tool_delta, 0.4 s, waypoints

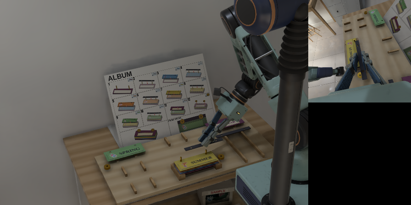R 132 1106 1502, -63 74 -25, -37 0 93, 15. Base. Camera 1214, -3 53 85, 100 5 0

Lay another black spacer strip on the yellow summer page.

R529488535500500500485 B500500500
